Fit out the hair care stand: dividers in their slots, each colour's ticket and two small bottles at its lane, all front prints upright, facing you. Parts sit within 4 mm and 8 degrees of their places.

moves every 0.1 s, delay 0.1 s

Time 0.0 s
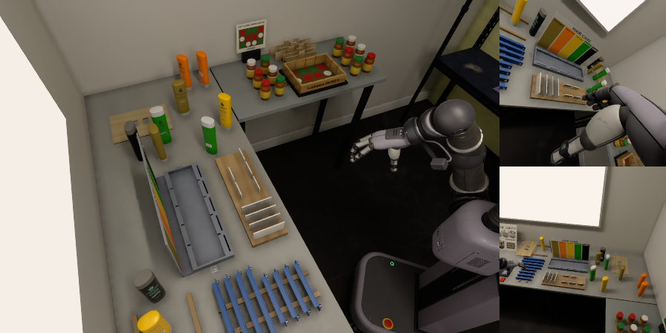C553 R583651367500600500405500532081t513490603i518589604m503590605r489590602e652660384

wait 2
Ri501500500r500491501
Rm501500500r500464495
Ri502500500m502500500r502446473
Rr502457456
Rr502480460
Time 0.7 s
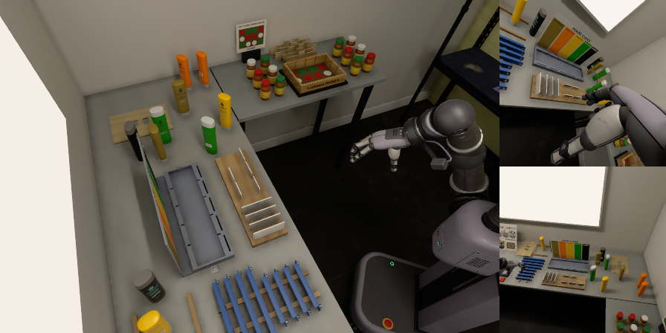C553 R583651367500600500405500532081t513490603i519589604m504590605r489553596e652660384

hold
hold
Rr500500498
R500498499r500500499e500499500
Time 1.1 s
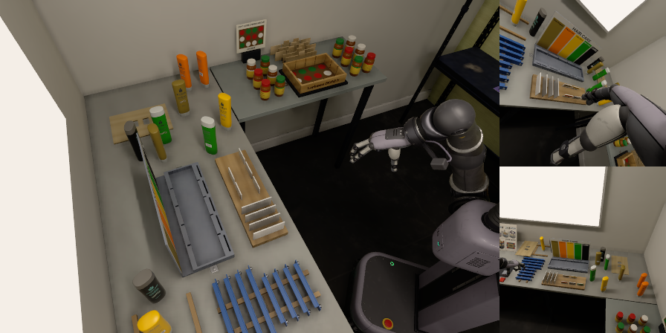C553 R583651367500600500405500532081t513489603i520589604m505590605r491534556e652660384

R500495499e500495500
R500490499e500490500
R500483500e500484500
R501477500e500477500
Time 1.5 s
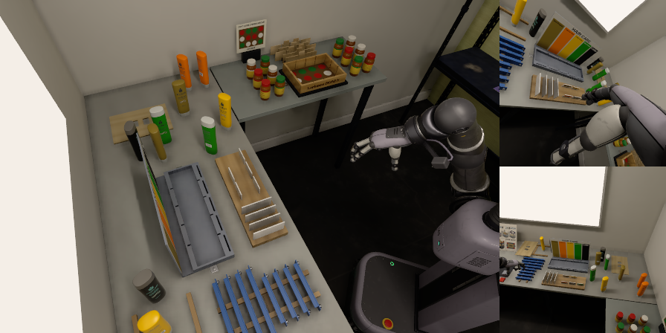C553 R583649367500600500405500532081t513489603i520589604m505590605r491534556e652658384

R501471500e497478491
R500465499e492482477
R500465499e493480479
R499465499e495476485
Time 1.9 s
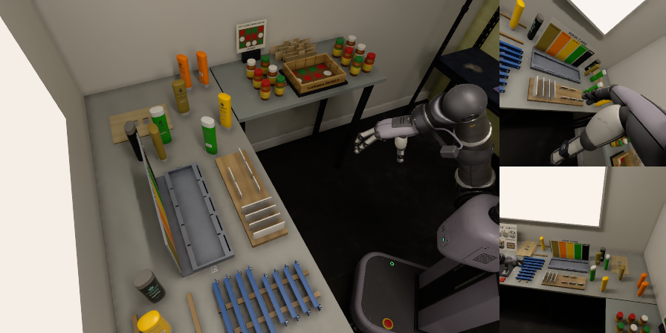C553 R583639367500600500405500532081t513489603i520589604m505590605r491534556e651651379

R500466499e498471494
R500467500e499469498
R500467500e500468500
R500467499e500468501
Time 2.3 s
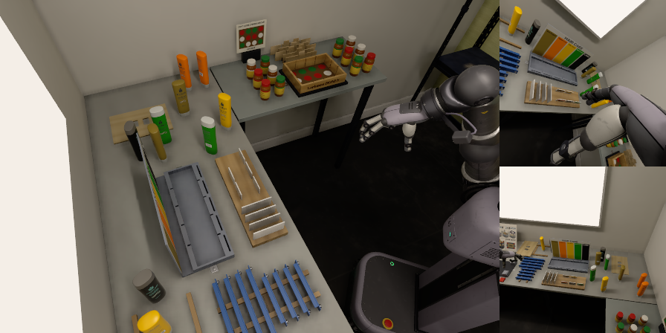C553 R583630367500600500405500532081t513489603i520589604m505590605r491534556e650645378

R500466499e500468500
R500466499e500468500
R500466499e500468500
R500466499e500468500
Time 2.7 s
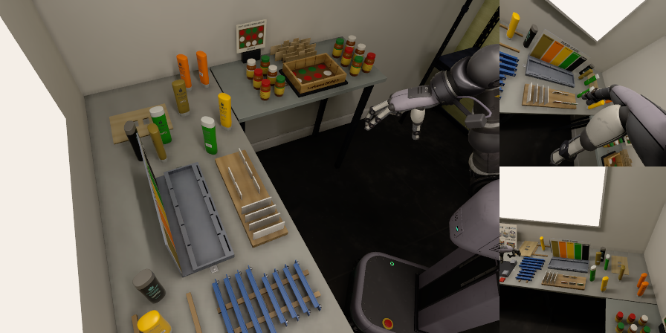C553 R583619367500600500405500532081t513489603i520589604m505590605r491534556e650632377

R500467500e500468501
R500466500e500468500
R500467500e500468501
R499467499e500468501
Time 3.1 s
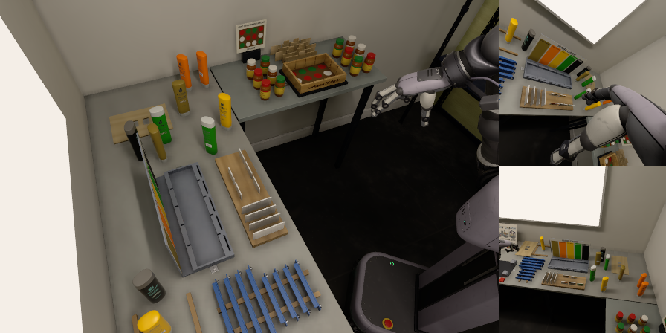C553 R583610367500600500405500532081t513489603i520589604m505590605r491534556e650625378

R499466499e500468500
R500467499e500468501
R500467499e500468501
R500467499e501467501
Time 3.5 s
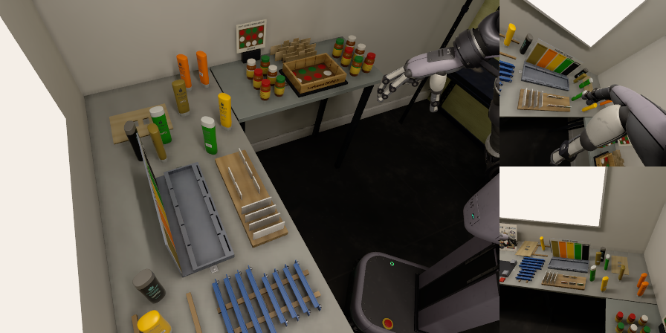C553 R583599367500600500405500532081t513489603i520589604m505590605r491534556e650612378

R500469500e502465508
R500473500e508459522
R500479500e508465522
R501485500e506475516
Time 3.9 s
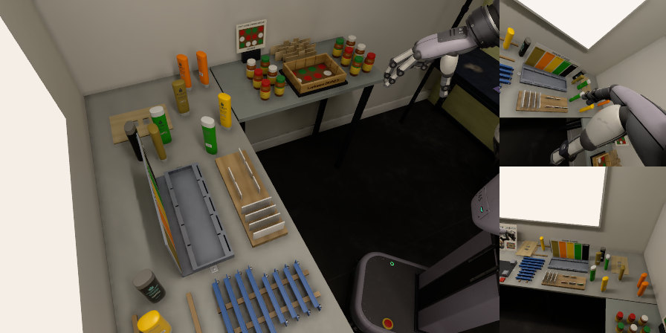C553 R583591367500600500405500532081t513489603i520589604m505590605r491534556e651604380

hold
hold
hold
hold
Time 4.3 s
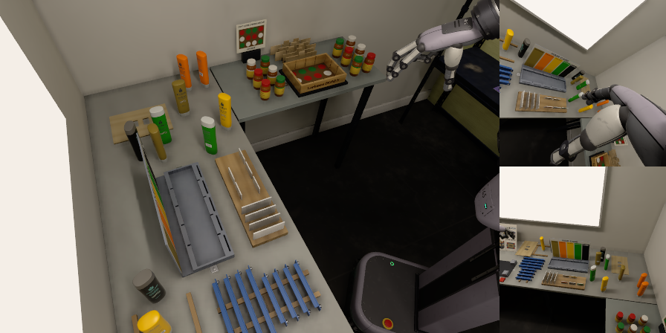C553 R583589367500600500405500532081t513489603i520589604m505590605r491534556e652598384

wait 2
R500500499501500500500
R499500499503501501500
R498500498505501502500
R496500497508502504500
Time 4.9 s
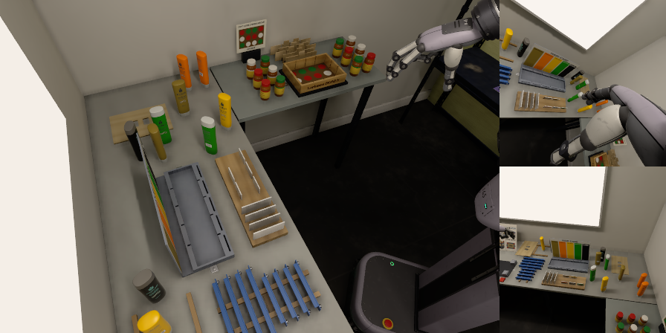C553 R582589367499600502405499533081t513489603i520589604m505590605r491534556e652598383

R495500496511502506500
R493500495514503507500
R492500494517503509500
R491500493521502510500
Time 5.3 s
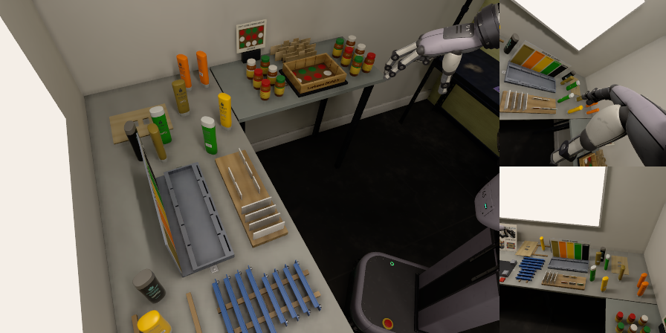C553 R581589366494599513407490534081t513489603i520589604m505590605r491534556e653597383

R490500491524502512500
R490499489527501514500e508495497
R489498487530499516500e509495496
R489498484533497517500e510495496
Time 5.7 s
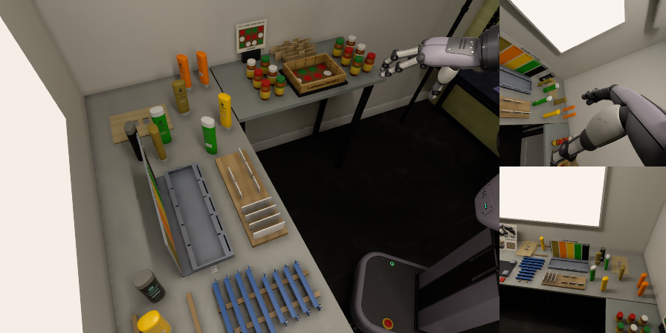C553 R577589365482591537410470531081t513489603i520589604m505590605r491534556e656596381

R489499481535495517500e512495494
R489500476538492518500e512495493
R487498472537488520500e512494496
R484491467532481524500e509494505
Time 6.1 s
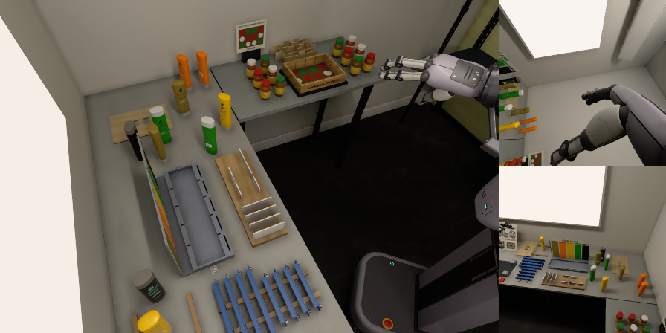C553 R573587360464566566417445510081t513489603i520589604m505590605r491534556e659594380

R483482462523473528500e506494515
R486475456515465529500e502495524
R493470450507457528500e499497534
R502471445497447523500e491502549
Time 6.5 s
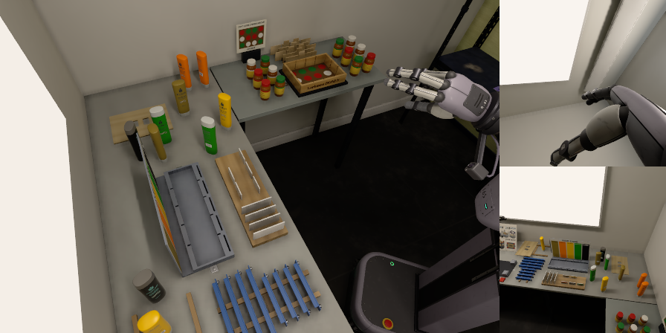C553 R567580346426531560443424470081t513489603i520589604m505590605r491534556e661592385

R514471449486438517500e481512569
R530467464478432512500e474525586
R547459488474431511500e473539596
R553464506476434511500e474550591
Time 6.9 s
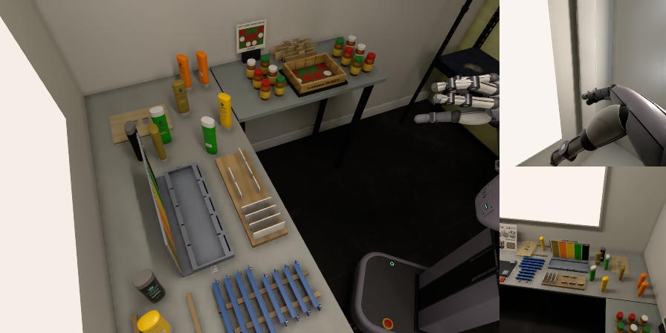C553 R570572331403523506477412458081t513489603i520589604m505590605r491534556e657595399

R543492505484441507500e474554571
R524534492496447499500e471554547
R509575477508453490500e470552529
R501606470517458482500e470551519
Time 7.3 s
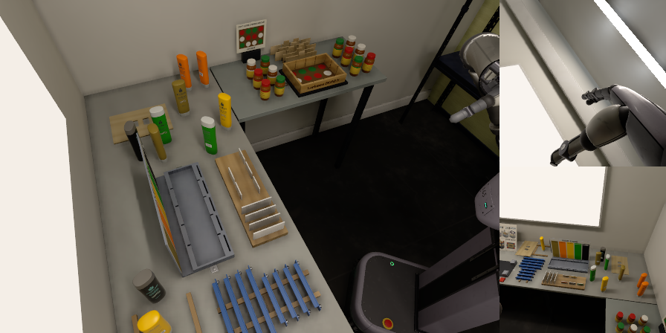C553 R583571329418514444506406467081t513489603i520589604m505590605r491534556e649609423

R501626474523463475500e471551513
R504639483528469469500e475551511
R507648493533475465500e478551509
R509652504537483462500e482551508
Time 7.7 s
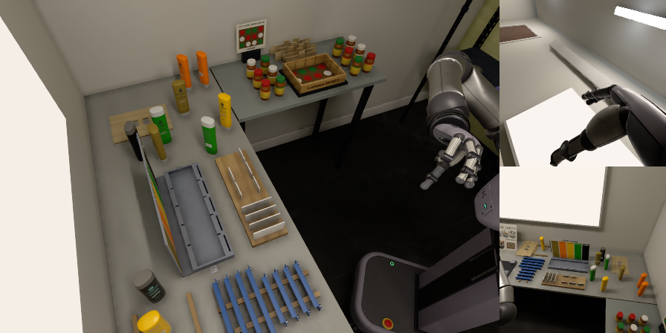C553 R585615320457551426498417444081t513489603i520589604m505590605r491534556e638628429

R513648514540490461500e486549507
R519630524540498461500e491543507
R524602531538506463500e497531508
R525572536535515466500e500521507
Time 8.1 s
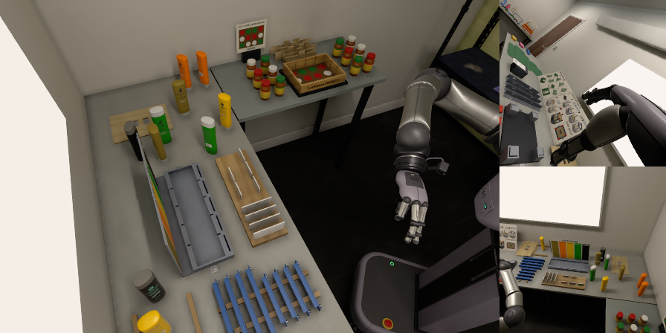C553 R590654325487585448479447418081t513489603i520589604m505590605r491534556e635640430

R522550539532522471500e503513508
R517536540529528476500e504509508
R510527542526533481500e505506508
R505521542523536486500e505507508
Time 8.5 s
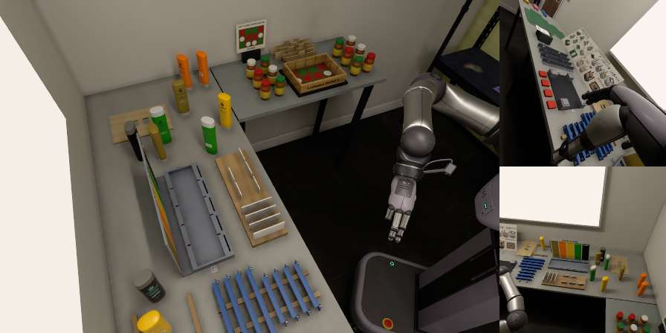C553 R598672340509598483446490416081t513489603i520589604m505590605r491534556e636646434

R500515542520539490500e505507508
R497510541517540494500e504506506
R495506539514540498500e504506506
R494502537511539501500e503506504
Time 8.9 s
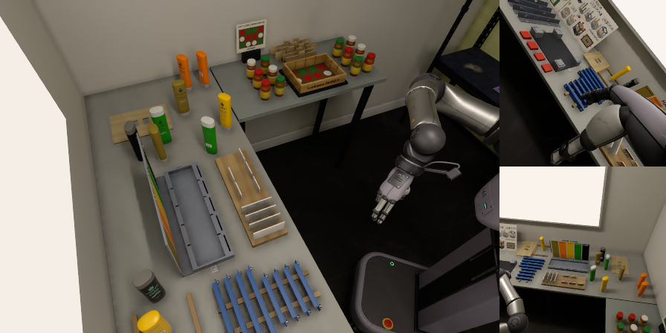C553 R598677352514599496420509440081t513489603i520589604m505590605r491534556e637648435

R494499535509538503500e503505504
R494497532507536505500e503506505
R494495529505533506500e503505505
R495494526503530507500e503504504
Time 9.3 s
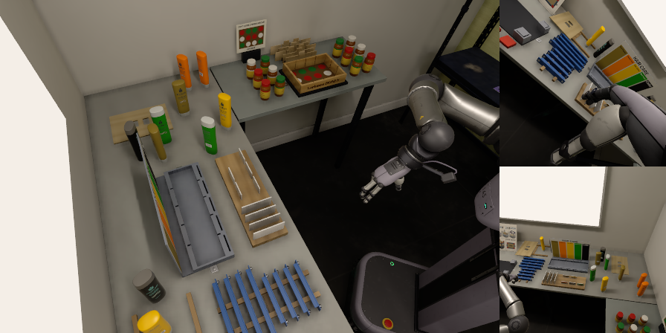C553 R595677363511599500403510477081t513489603i520589604m505590605r491534556e638650437

R496493522502526507500e502502502
R497494519501522506500e502502502
R498494515501518506500e501502501
R498495511500513505500
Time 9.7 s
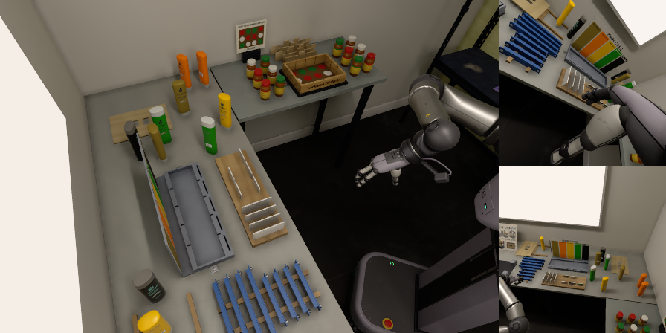C553 R594675370504600500400504505081t513489603i520589604m505590605r491534556e639651438

R499497507500509503500
hold
hold
R500499499
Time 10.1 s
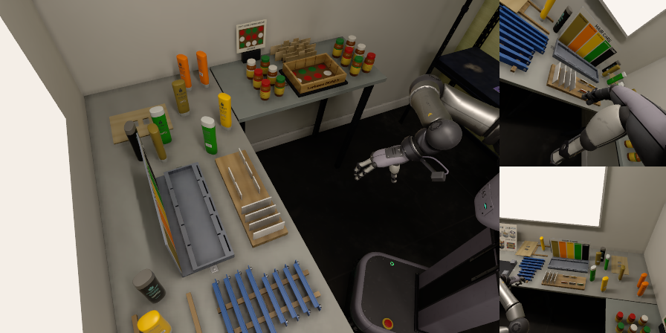C553 R593674372500600500401500515081t513489603i520589604m505590605r491534556e639651439

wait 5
R501499498
hold
hold
hold
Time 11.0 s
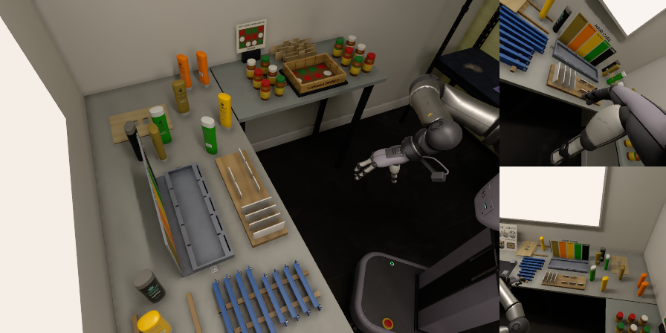C553 R593674372500600500401500515081t513489603i520589604m505590605r491534556e639651438

hold
B502498503
B508492510
B515485519
B522479527
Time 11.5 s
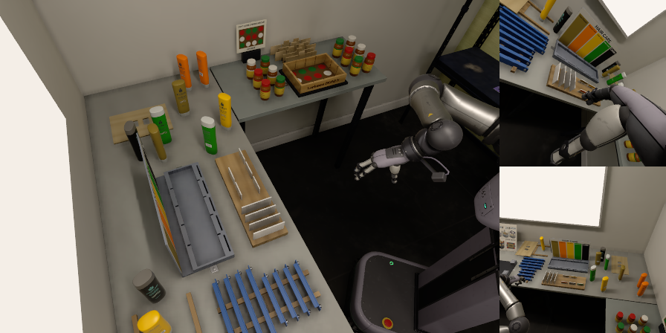C553 R593673372500600500401500514081t513489603i520589604m505590605r491534556e638651439

B528474535
B534468542
B539463549
B544460555
